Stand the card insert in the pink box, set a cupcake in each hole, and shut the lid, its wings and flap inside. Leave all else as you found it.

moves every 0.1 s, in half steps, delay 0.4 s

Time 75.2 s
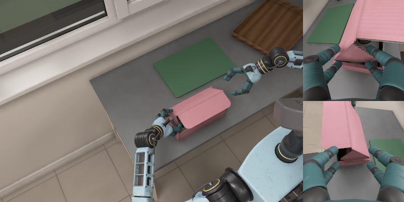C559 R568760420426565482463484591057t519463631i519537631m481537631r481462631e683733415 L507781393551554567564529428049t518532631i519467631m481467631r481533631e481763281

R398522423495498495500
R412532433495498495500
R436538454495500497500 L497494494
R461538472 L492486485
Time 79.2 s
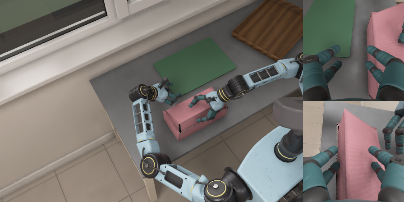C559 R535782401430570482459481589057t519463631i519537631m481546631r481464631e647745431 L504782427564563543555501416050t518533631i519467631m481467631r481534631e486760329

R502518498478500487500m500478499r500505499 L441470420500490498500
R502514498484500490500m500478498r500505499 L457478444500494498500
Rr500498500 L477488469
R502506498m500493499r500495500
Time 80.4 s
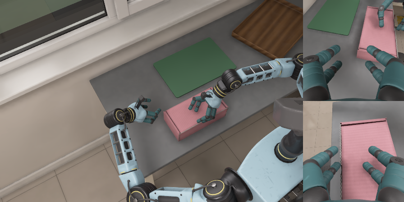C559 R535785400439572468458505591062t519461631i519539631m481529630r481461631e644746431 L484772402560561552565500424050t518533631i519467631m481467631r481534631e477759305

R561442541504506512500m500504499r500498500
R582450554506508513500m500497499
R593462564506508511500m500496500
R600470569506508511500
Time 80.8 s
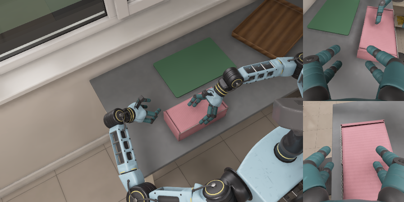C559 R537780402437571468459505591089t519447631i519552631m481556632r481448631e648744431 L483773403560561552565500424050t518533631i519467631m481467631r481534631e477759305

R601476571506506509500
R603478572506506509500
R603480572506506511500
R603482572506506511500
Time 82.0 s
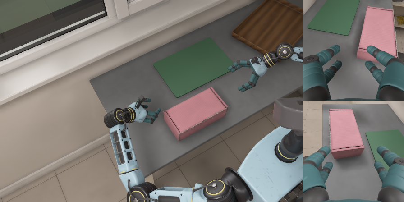C559 R583766435421559483471488595090t519447631i519553631m481553631r481447631e692729405 L484772403560561552565500424050t518533631i519467631m481467631r481534631e477759305

hold
hold
hold
hold
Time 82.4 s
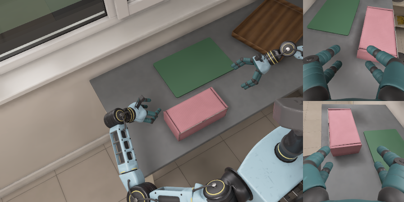C559 R584766437421559483471488595090t519447631i519553631m481553631r481447631e692729404 L484772403560561552565500424050t518533631i519467631m481467631r481534631e477759305

hold
hold
hold
hold
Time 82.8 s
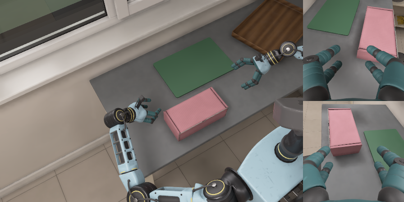C559 R584766437421559483471488595090t519447631i519553631m481553631r481447631e692729404 L484772403560561552565500424050t518533631i519467631m481467631r481534631e477759305

hold
hold
hold
hold
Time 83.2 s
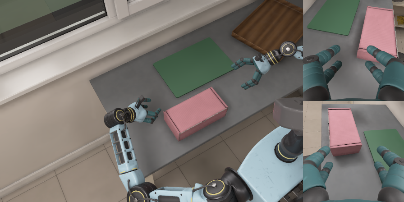C559 R584766437421559483471488595090t519447631i519553631m481553631r481447631e692729404 L484772403560561552565500424050t518533631i519467631m481467631r481534631e477759305

done
